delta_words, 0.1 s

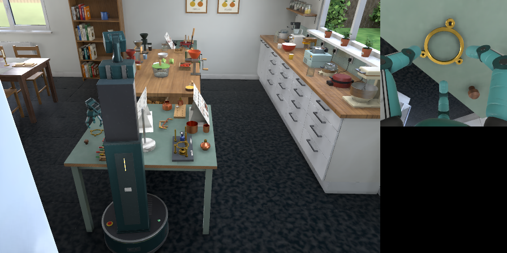R -806 1149 2096, 0 100 0, 34 0 -94, 83, tips 0 -50 152, 43 25 152, -43 25 152. Base. Camera 1230, 0 48 87, 100 -1 0

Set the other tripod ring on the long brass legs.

R down 18 open 1t500500500i500500500m500500500 B500500500
